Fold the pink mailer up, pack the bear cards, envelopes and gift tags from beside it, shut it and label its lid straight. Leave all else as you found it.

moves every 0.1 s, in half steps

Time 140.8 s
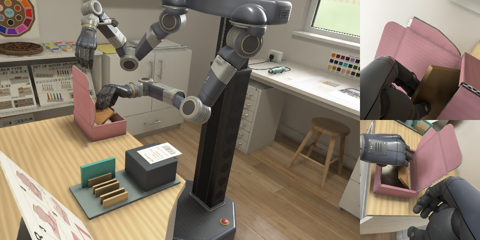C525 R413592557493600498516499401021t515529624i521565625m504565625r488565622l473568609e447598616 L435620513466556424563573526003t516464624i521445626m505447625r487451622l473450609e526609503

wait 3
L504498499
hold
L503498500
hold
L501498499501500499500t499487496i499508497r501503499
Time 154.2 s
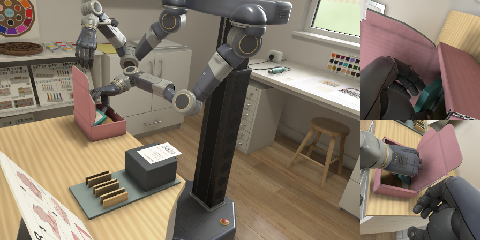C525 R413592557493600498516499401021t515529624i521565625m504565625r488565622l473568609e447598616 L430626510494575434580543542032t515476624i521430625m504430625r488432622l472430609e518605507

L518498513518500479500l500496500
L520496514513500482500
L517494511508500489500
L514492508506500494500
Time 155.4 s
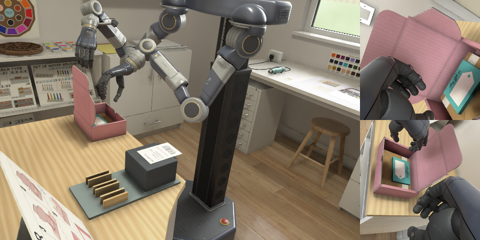C525 R413592557493600498516499401021t515529624i521565625m504565625r488565622l473568609e447598616 L446606508492590458593522530033t515477624i521429625m504429625r488429622l472427609e525608502

L558468447534538503500
L556470446534538503500
L555472447531540503500
L555472447531540503500
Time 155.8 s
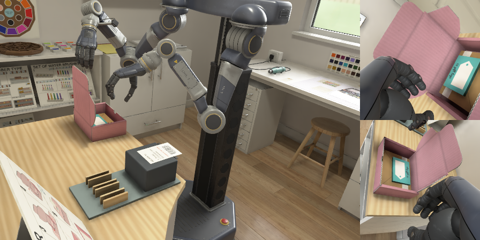C525 R413592557493600498516499401021t515529624i521565625m504565625r488565622l473568609e447598616 L457600497482597486598519506033t515477624i521429625m504429625r488429622l472427609e540614498

L552472450531538503500
L534480469521524501500
L513492490508508500500
hold
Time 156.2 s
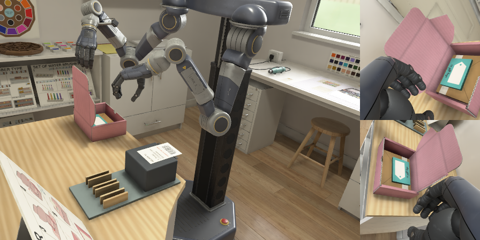C525 R414592557493600498516500401021t515529624i521565625m504565625r488565622l473568609e447598616 L463597492479598501598521494033t515477624i521429625m504429625r488429622l472427609e543614495

hold
L501500501500500500500
B497492500
B492479500
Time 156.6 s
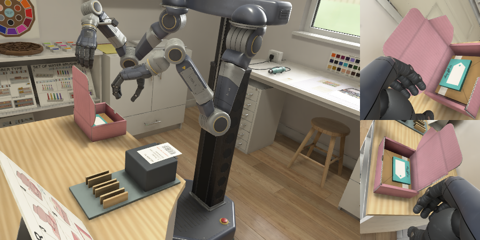C525 R413592558493600499516500401021t515529624i521565625m504565625r488565622l473568609e446598617 L462597493479598502598521495033t515477624i521429625m504429625r488429622l472427609e543614496

B487465500
B484456499
B483453499
B484457499
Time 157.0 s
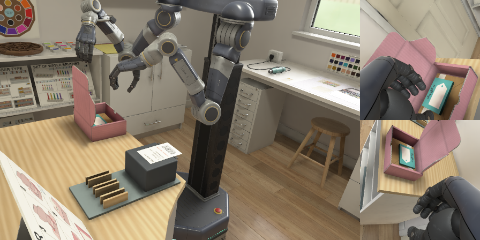C525 R406592580493600498516499401021t515529624i521565625m504565625r488565622l473568609e440598636 L455597515479598501598521494033t515477624i521429625m504429625r488429622l472427609e537614514

B488468500
B494484500
hold
hold
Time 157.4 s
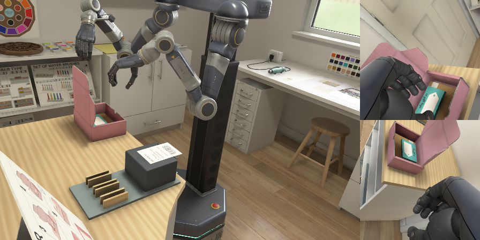C525 R404592585493600498516500401021t515529624i521565625m504565625r488565622l473568609e437598644 L453597520479598501598521494033t515477624i521429625m504429625r488429622l472427609e534614523

hold
hold
hold
hold
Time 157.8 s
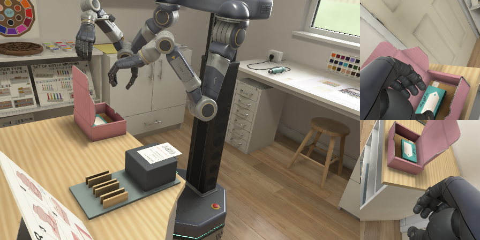C525 R404592586493600498516499401021t515529624i521565625m504565625r488565622l473568609e438598644 L453597521479598501598521494033t515477624i521429625m504429625r488429622l472427609e534614523

hold
hold
R518506465500494500500e493492507 L503500472493518501500t500505500i500495500m500494500r500495500l500494500
R531516435500486500500e483480514 L501500450487536502500t500514500i500486500m500486500r500487500l500486500
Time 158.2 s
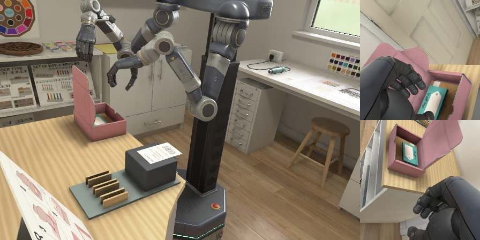C525 R407593581493600498519500402021t515529624i521565625m504565625r488565622l473568609e437597645 L453597517479598499597521484039t515480624i521426625m504426625r488425622l472423609e534614522

R533520423501484499500e479474510 L501500439486542503500t500521500i500479500m500483500r500481500l501483499
R535520422501486499500e480482489 L501502439486544503500t500523500i500480500m500480500r500480501l501482496
R538518422500486500500e483494469 L502502441486542503500t500516500m500484500r500484500
R538518422500484500500e486498458 L502500441484542504500i500492500m500490500l500493497
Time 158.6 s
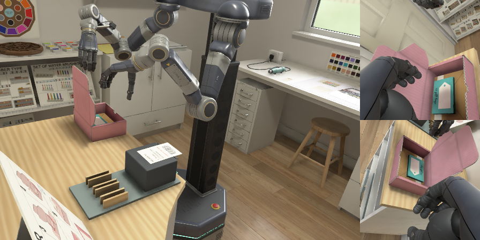C525 R414598563494600499531501405021t515529624i521565625m504565625r488565622l473568609e432593643 L453598503476597496585519451088t515505624i521403625m504402626r488402622l473402606e532610513

R536518423499484499500e486496455 L502500441484542504500
R535520425499484499500 L500500441486542503500l499498499
R535520425500484500500 L500502441486542503500
R535518425500486500500 L501502442486542503500
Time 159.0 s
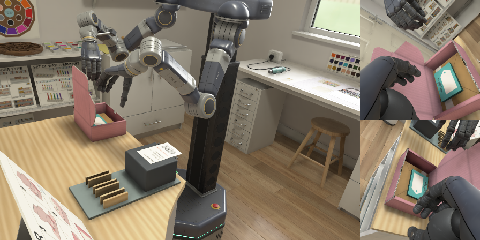C525 R421602546496600499542501409021t515529624i521565625m504565625r488565622l473568609e429592632 L452598490472596494564514425091t515506624i521400625m504400626r488400622l472400604e529603503

R535518425499486499500 L500502446484542502500
R535520425499484499500 L495500451483542503500
R533520426500484500500 L487500462484542504500
R533522426500486500500 L480502475486542503500
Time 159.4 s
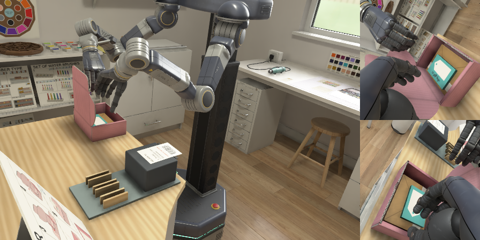C525 R429607529497600499553501415021t515529624i521565625m504565625r488565622l473568609e428590619 L450599479468594493536506407091t515506624i521400625m504400626r488400622l472400604e525593493

R526532431497490500500 L472502486484542502500
R521544436497492500500 L466502492483542503500
R512556445 L466502497484542504500
R507560453 L467502499486540503500
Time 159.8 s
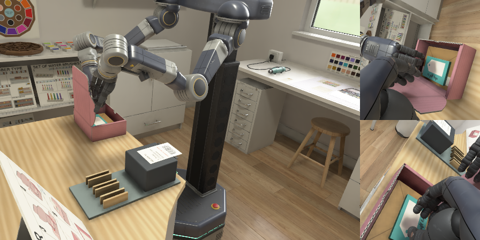C525 R432618515497600498557500418021t515529624i521565625m504565625r488565622l473568609e430589608 L442599477464593494504495400091t515506624i521400625m504400626r488400622l472400604e518582489

R504540476 L480500500490524501500
R501512496
hold
L503498503
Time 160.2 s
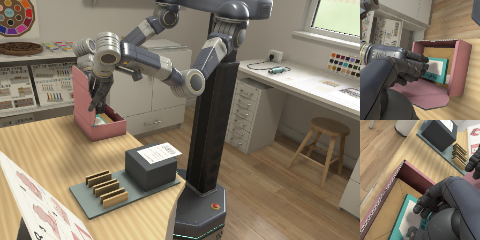C525 R433621513497600498557500418021t515529624i521565625m504565625r488565622l473568609e431590606 L440599477463593493497492400091t515506624i521400625m504400626r488400622l472400604e515579489

R501498501500500500500
hold
R499508501 L496504510500502500500t500492500i500509500m500508500r500507500l500503502
R494526497 L489510523500504500500t500488500i500513500m500511500r500511500l500506503
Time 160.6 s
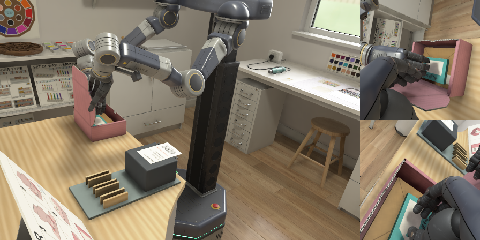C525 R432623512497600498557500418021t515529624i521565625m504565625r488565622l473568609e431590606 L440600478463593494496492400081t515501625i521406626m504405626r488404622l472401605e514579489

R494534497 L483512528t500490500i500511500m500511500r500511500l501508504
R497528500500498500500 L485510527t500490500i500512500m500512500r500511500l501511503
R501520501 L492506520500492500500t500489500i500512500m500512500r500511500l500511502
R501514501 L500500511501482501500t500490500i500512500m500512500r500511500l500513501
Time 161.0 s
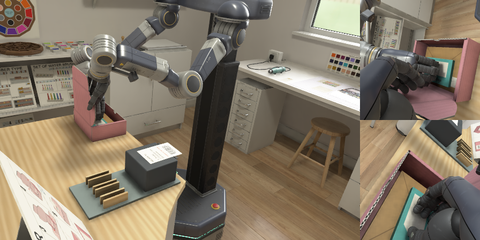C525 R431628512497600498558500418021t515529624i521564625m504565625r488565622l473568609e433592605 L437602483463593492500492400051t515488625i521422625m504421626r488419622l473415609e513581491

R503512503 L507496504501480501500t500491500i500510500m500511500r500512500
L511498503500482500500t500504500i500505500m500506500r500505500l500497500
Ri501500501 L511500503500480500500t501498499m500501499r500507500l499500500
L511500506500478500500t503484497i500507498m500502498l499500500
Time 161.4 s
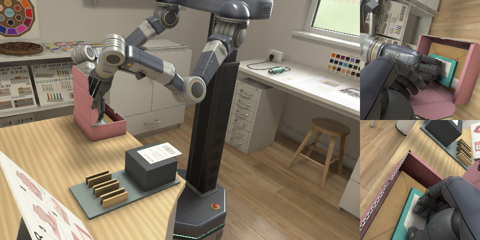C525 R431628512497600498558500418021t515528624i521564625m504565625r488565622l473568609e433592605 L439602484464592487515492401042t513486624i521429625m504428625r488428622l473416609e516586493

L511500508500476500500t504469493i499514496m500506497l499501500
Ri500501500 L511498511500474500500t504469492i499514496m500507498l499502500
Ri500502500 L509496517503474500500t503474492i500513497m500509499r499503499
L504494518506474503500t501488496i500506499m500507500r500508500
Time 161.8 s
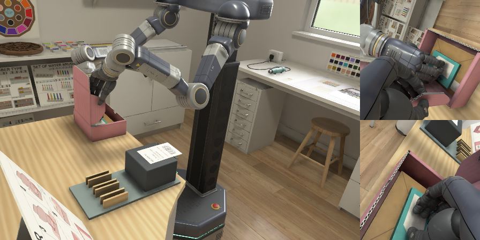C525 R431628511497600498558500418021t515528624i521564625m504565625r488565622l473568609e433592605 L441602486467593482534493406003t516460620i521445622m504438623r487433622l473417609e520592495

Rt500501500 L503494520507472504500t500499501i500501502m500505501r500509500
Rt500501500i500502501 L503492520510472504500t500502501r500509500
L500492520511476506500t501503502i500499502r500507500l499502500
L497494520511478506500t501503501m500502501r500505500
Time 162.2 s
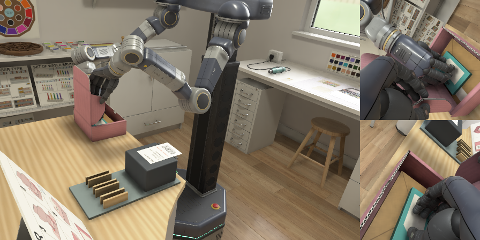C525 R432628511497600498558500418021t515528624i521564625m504565625r488565622l473568609e433592605 L441601490467593482552502414009t514467623i520445624m504441624r488444622l474419609e523597499

Rt500502500i500503501 L496496518510480507500t501502501m500501501
L493496518511482508500t501501501i500499501r500502500l498501500
L492496520511486508500t501500500
L490498518509494508500t502499500i500499500l498501500
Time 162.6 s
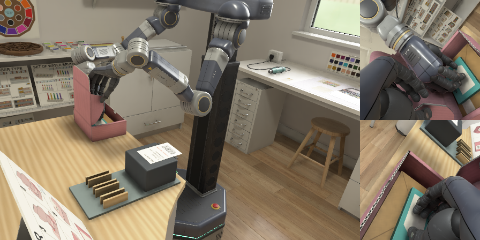C525 R432628511497600498558500418021t515529624i521564625m504565625r488565622l473568609e433592605 L440600493464592485561512422015t513473624i521443625m504442625r488446622l473421609e525602504

Ri501503501 L490500513506498506500t502499500l499501500
Li500499500l499501500
Ri501504501 L499500504m500499501l499501500
Lt501498500
L506500494l499501500
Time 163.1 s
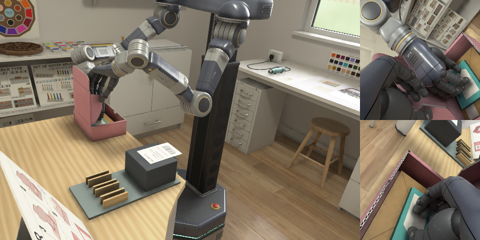C525 R431628511497600498558500418021t515529624i521564625m504565625r488565622l473568609e433592605 L439600495462592487562514422017t514474625i521443625m504441625r488446622l473423609e525602505

L517500483
R503512503t499501500 L525494474l500501500
Ri500504500 L531484474l500502500
L530460479
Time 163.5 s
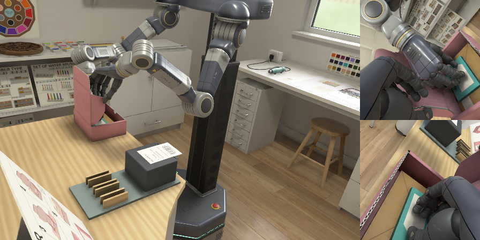C525 R431628512497600498557500418020t515529624i521565625m504565625r488565622l473568609e433592605 L444599490462592487561514422016t514473625i521443625m504441626r488446622l473424609e527602503

L525434488t501502500i500488501m500490500r499487500l500504500
L534436480t501504500m500489500r500487499e498472465
Ri500502501 L528468477r500490500
Ri500501501 Lt500502500r500493500
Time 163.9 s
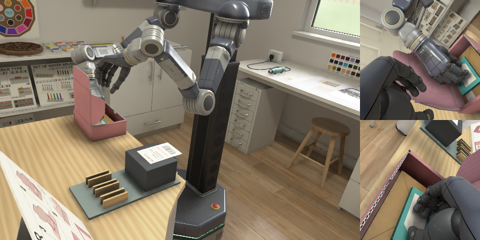C525 R431628512497600498558500418021t515530624i521566625m504565625r488565622l473568609e433592605 L450587486462592487561514422030t515476625i521431626m504431626r487434622l473428609e527598497

hold
hold
R501500501i500501501
hold
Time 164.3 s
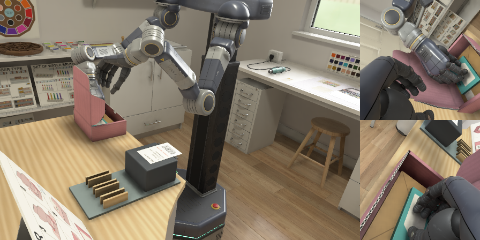C525 R431628512497600498558500418021t515530624i521566626m504565625r488565622l473568609e433592605 L450588485462592487561514422031t515476625i521431626m504430626r487430622l473428609e527598497

Rt500499500
hold
R500500503i500502500 L503498503
R500502503 L510498496
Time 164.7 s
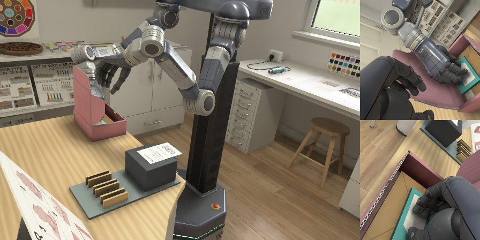C525 R432628511497600498558500418021t515529625i521565626m504565625r488565622l473568609e433592605 L450587485462592487561514422031t515476625i521431626m504430626r487430622l473428609e527598497

R500508506 L530494479
R501512507 L539490469
L527494479
Rt501500500
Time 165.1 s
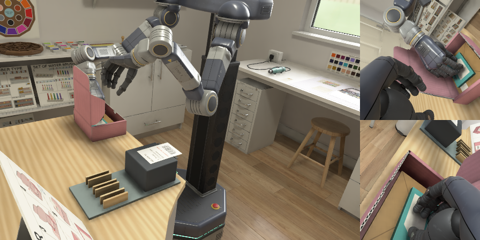C525 R432628512497600497558499418021t514529624i521566625m504565625r488565622l473568609e433592606 L456586480462592487561514422031t515476625i521431626m504430626r487430622l473428609e529597496

L499500501500500500500
Ri500501500
Ri500499500
R501510504t502500500i500499500
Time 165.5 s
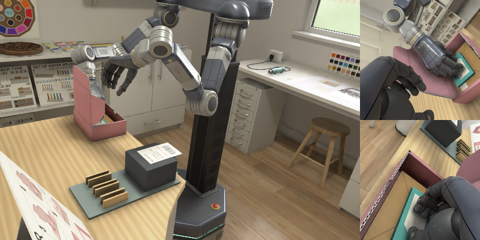C525 R431628512497600497558499418021t514529624i521566625m504565625r488565622l473568609e433592606 L456586480462592487561514422031t515476625i521431626m504430626r487430622l473428609e529597496

R504482507501502501500 L499500496506492500500t500505500i500494500m500495500r500495500l500495500
R509440511500504500500t502500500 L496502487516482498500
R509408506496516499500t500499500 L493502484520476497500
R504404501493530499500t499500500 L493500484521474498500
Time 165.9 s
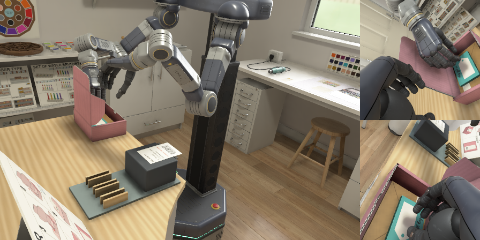C525 R433615513497600496550498413021t516529624i521565625m504565625r488565622l473568609e431591607 L454587477465593493572522434041t515481625i521425626m504425626r487425622l473423609e529598496

R501412499491540497500e487488510 L493500482521474498500
R499416499490546496500 L493502482521474496500
R499420496489548497500 L493502482521474496500
R499420496489548497500 L493502482521474498500
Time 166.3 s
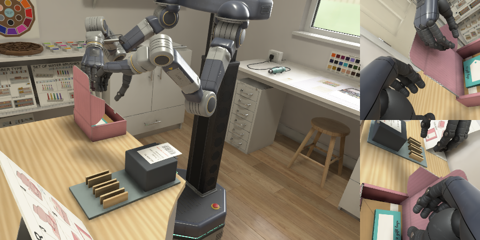C525 R432596511497599489517490402021t515529624i521565625m504565625r488565622l473568609e429588608 L453588473468595502584530454041t515481625i521425626m504425626r487425622l473423609e529598497

R499420496489548494500 L494502483521474498500
R499420496489548494500 L494502483520474497500
R499424493489548497500 L493504482520474497500
R496430490490548499500e488464469 L491506483521474498500
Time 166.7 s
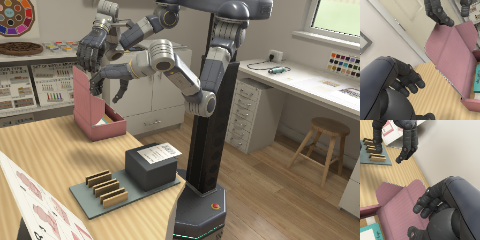C525 R431579509494598482480481404021t515529624i521565625m504565625r488565622l473568609e427584604 L451589469468594511591533477041t515481625i521425626m504425626r487425622l473423609e528598498

R491452480492548503500 L493512482521474498500
R483474469494548509500 L494520483520476497500
R477490461494548511500 L496536487514482497500
R476498459496548513500 L497552494507490499500
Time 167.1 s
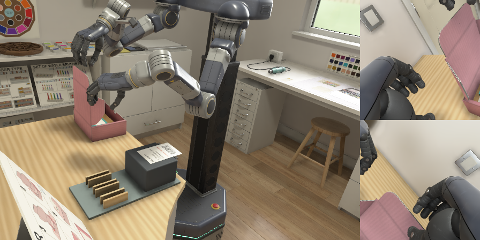C525 R426574502481596481448474419021t515529624i521565625m504565625r488565622l473568609e427577594 L449595466468593519594533497041t515481625i521425626m504425626r487425622l473423609e529601500

R483500472496532510500 L500542500503496500500
R493498490497512506500 L503516503
hold
R500500506500500500500
